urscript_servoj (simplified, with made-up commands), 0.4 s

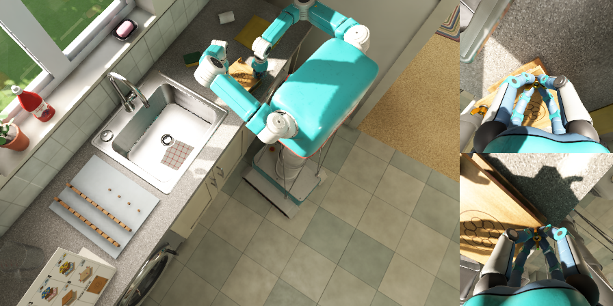R joints 78 29 -78 108 79 -85 -84, 358 -41 85, 1 0 -100, -100 4 -1, 12, tips 0 -11 123, 13 0 123, 0 14 124, -13 0 123. L joints 105 27 -118 81 -61 53 70, 496 92 85, 1 0 -100, 98 20 1, 12, tips 0 12 124, 13 0 124, 0 -13 124, -13 0 124. Torso joints 553. Base. Camera -202 727 1438, 26 -24 -93, -73 -68 -3
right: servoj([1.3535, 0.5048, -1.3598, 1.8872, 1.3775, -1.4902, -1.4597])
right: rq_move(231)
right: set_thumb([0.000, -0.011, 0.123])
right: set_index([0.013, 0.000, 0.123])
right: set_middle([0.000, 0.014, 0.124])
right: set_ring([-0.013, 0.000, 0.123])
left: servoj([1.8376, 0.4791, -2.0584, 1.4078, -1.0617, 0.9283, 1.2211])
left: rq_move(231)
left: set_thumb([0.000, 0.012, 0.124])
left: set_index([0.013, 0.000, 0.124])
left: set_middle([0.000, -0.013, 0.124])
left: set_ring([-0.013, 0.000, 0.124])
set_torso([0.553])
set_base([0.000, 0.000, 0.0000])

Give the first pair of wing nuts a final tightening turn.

right: servoj([1.3193, 0.4983, -1.3255, 1.8907, 1.3508, -1.5217, -0.9822])
right: rq_move(255)
right: set_thumb([0.000, 0.006, 0.113])
right: set_index([-0.010, 0.000, 0.108])
right: set_middle([0.000, -0.011, 0.108])
right: set_ring([0.010, 0.000, 0.108])
left: servoj([1.7938, 0.5002, -1.9868, 1.4101, -1.1379, 0.9756, 0.7684])
left: rq_move(255)
left: set_thumb([0.000, -0.009, 0.110])
left: set_index([-0.016, 0.000, 0.104])
left: set_middle([0.000, 0.013, 0.105])
left: set_ring([0.014, 0.000, 0.105])
set_base([0.000, 0.000, 0.0002])
